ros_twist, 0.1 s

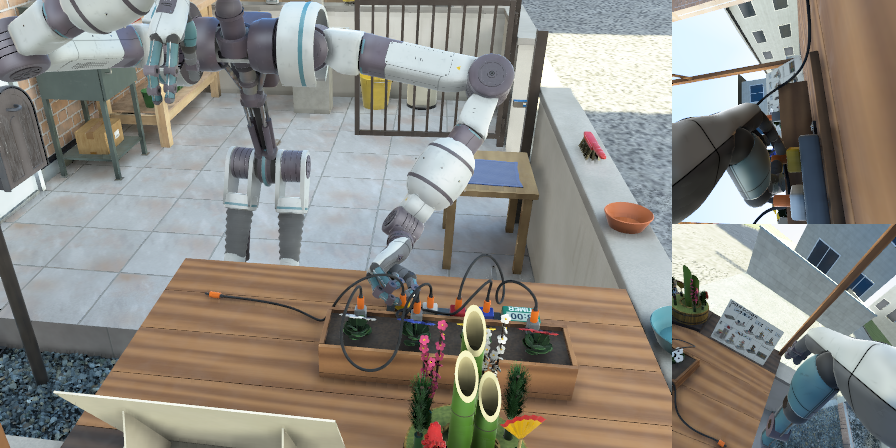R 596 66 567, 1 0 -100, 100 0 1, 119, tips 21 -14 152, 30 130 154, 6 130 155. L 579 523 77, 77 54 -33, -63 71 -31, 0, tips 14 -45 131, 28 -69 136, 9 -56 79. Camera 1709 598 926, -85 -17 -50, -19 98 -2

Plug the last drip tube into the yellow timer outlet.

right_twist: {linear: {x: 0.000, y: 0.000, z: 0.000}, angular: {x: 0.00, y: 0.00, z: 0.00}}
right_gripper: {position: 0.119}
right_thumb: {thumb_x: 0.000, thumb_y: 0.000, thumb_z: 0.000}
right_index: {index_x: 0.000, index_y: 0.000, index_z: 0.000}
right_middle: {middle_x: 0.000, middle_y: 0.000, middle_z: 0.000}
left_twist: {linear: {x: -0.003, y: 0.003, z: 0.020}, angular: {x: 0.27, y: 0.22, z: 0.00}}
left_gripper: {position: 0.000}
left_thumb: {thumb_x: -0.010, thumb_y: 0.040, thumb_z: 0.020}
left_index: {index_x: -0.010, index_y: -0.030, index_z: 0.020}
left_middle: {middle_x: 0.000, middle_y: 0.000, middle_z: 0.000}
